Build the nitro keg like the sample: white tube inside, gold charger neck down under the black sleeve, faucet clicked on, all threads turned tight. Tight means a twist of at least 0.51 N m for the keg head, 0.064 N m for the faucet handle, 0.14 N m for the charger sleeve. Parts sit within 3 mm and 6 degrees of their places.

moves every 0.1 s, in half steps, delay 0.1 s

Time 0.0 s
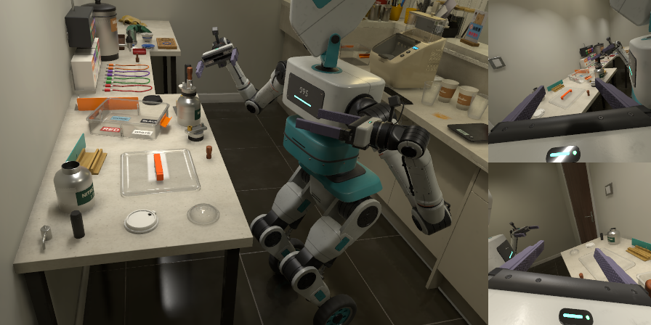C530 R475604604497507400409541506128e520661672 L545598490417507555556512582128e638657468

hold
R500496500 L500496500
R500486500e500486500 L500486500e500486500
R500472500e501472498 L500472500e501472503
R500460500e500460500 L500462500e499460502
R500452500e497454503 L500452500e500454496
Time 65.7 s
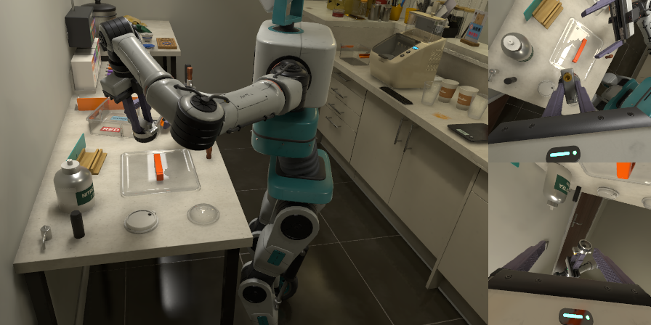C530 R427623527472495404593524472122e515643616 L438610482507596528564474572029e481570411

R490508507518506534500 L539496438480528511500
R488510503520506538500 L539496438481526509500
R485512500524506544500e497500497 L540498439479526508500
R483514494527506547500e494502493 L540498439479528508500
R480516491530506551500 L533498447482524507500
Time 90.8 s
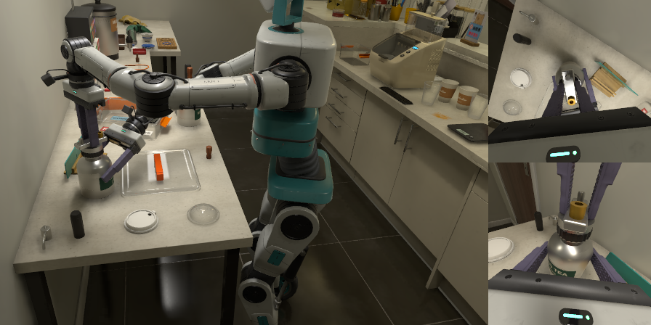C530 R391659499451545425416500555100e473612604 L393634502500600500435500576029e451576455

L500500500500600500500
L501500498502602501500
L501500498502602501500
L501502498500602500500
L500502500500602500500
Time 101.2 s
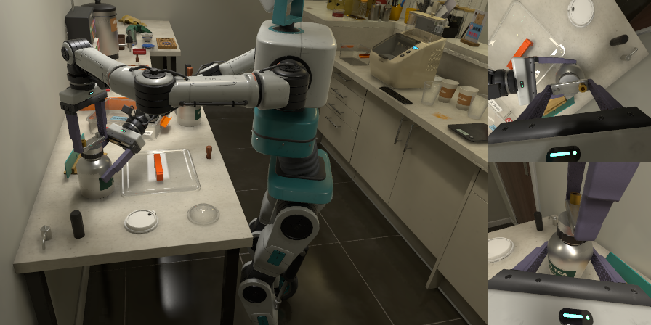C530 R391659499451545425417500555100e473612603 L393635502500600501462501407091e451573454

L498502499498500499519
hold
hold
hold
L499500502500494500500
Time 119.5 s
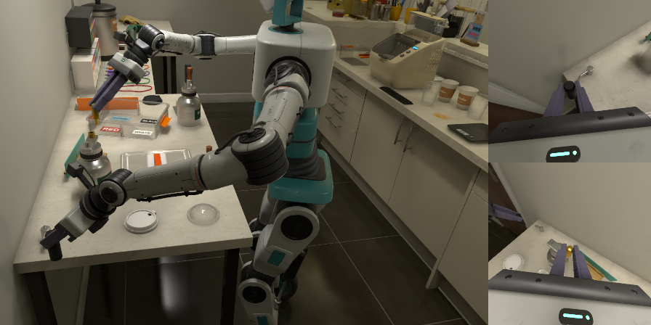C530 R391613511444568453436500577017e464586606 L393656423430570516522500597026e508579398

R496512485500500500500
R498508495
hold
hold
hold
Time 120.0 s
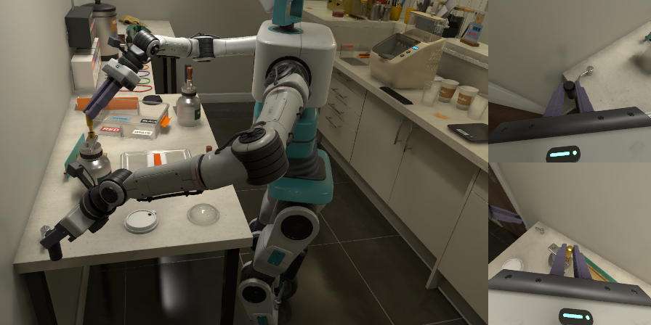C530 R390615508444568453436500577017e464586604 L393656423430570516523500597026e508579398

hold
hold
R500504500
R500508500
R499510502
R499508502
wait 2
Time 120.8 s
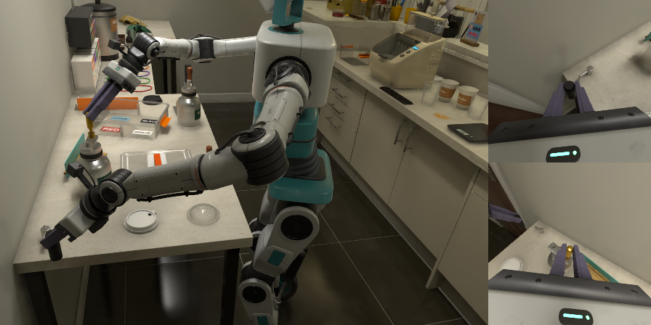C530 R390617509444568453436500577017e464587604 L393656423430570516523500597026e508579398

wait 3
R501504498
R501508498
R502510501
R502508501
R500506500
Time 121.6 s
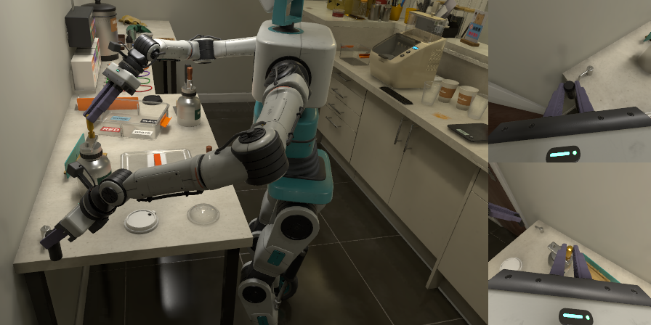C530 R390619509444568453436500577017e464588604 L393656423430570516523500597026e508579398

hold
hold
R500502500500500500520
hold
hold
hold
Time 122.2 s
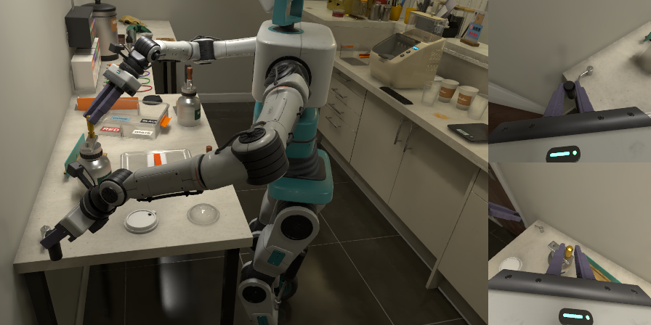C530 R391619509444568453436500577037e464589604 L393656423430570516523500597026e508579398

hold
hold
R502492501 L500494504
R505480504e499484508 L501486513
R512464512 L501470531
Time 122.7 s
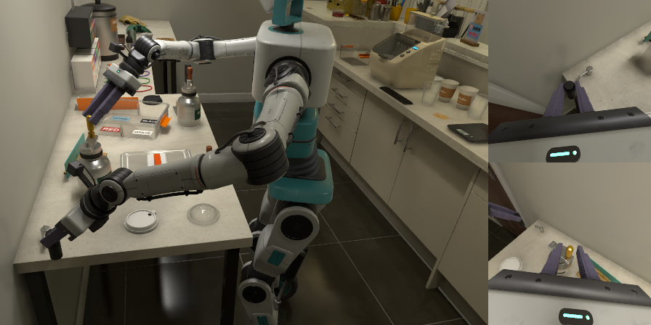C530 R391617509444568453436500577037e464587605 L393655424430570516523500597026e508578398

R522448519499498502500 L503452552
R524472520496494505540 L503440567500502500500
R521534516490486509540 L504432574
R518584513485480513540 L502430578
R519600511485480515540 L502428580
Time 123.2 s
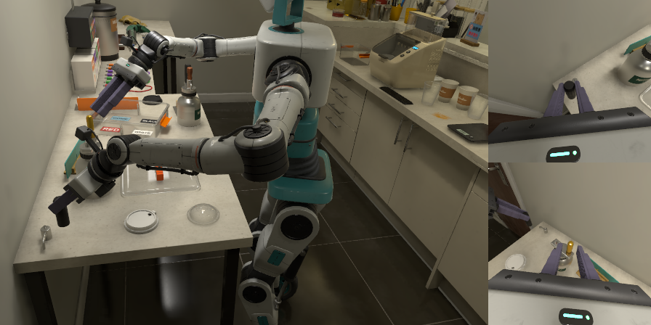C530 R396620513444561444429500571037e468593616 L394638442430570516523500597026e508577398

R520598509485480513540 L503428580502502501500e473496506
R520594509485480513540 L503428580e467496509
R516582509486484511540 L502428578500502500500e459498512
R512560508490488509526 L504430579
R507536503494492504500 L504430579500502500500
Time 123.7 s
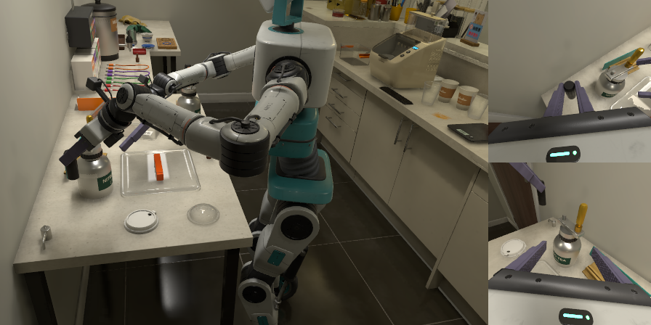C530 R401643516448547428419500558122e479609626 L395618463430570517524500597026e498576401

R504520502497496501500 L504430579
R502510501 L502430578
R502504501500500500500 L501432575500502500500
L502442564
L500456548
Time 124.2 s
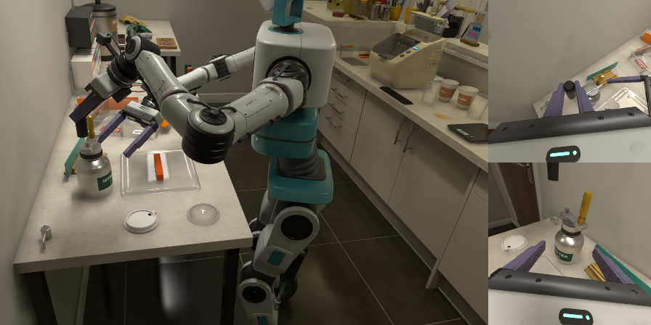C530 R402645516449545427418500557122e480610626 L396600483431570518525500597026e481574410

L501472531
L500486515
L499494506
hold
hold
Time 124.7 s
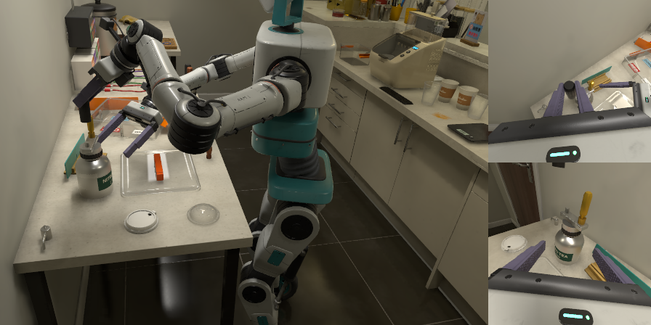C530 R402645516449546427418500557122e479609626 L396596488430570518526500597026e477573413

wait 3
R493506490
R485516480
R475526467e480498461
R469534456
R466538450
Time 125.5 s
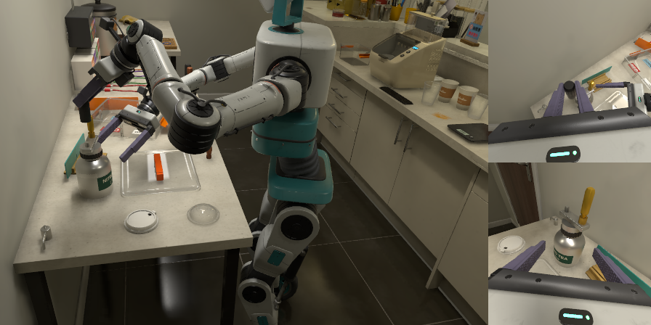C530 R398649510449546427418500557122e476609618 L396596488430570518526500597026e477573413

R467538452
R470532458
R477524468500500500460
R486514483500500500460
R493508492500500500460
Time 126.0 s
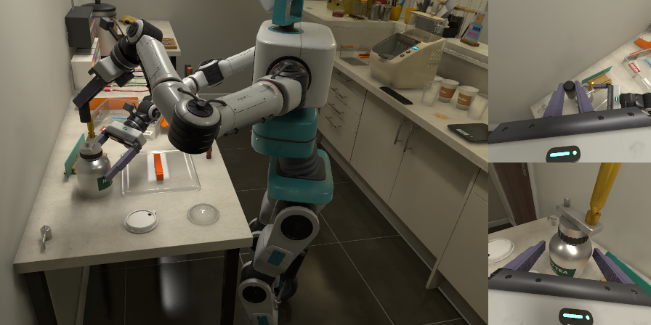C530 R391658499450546426418500557122e472609604 L396596488430570518526500597026e477573413

hold
R498500499500500500460
R500500500500500500490
R500500500500502500490
R500500500500502500490
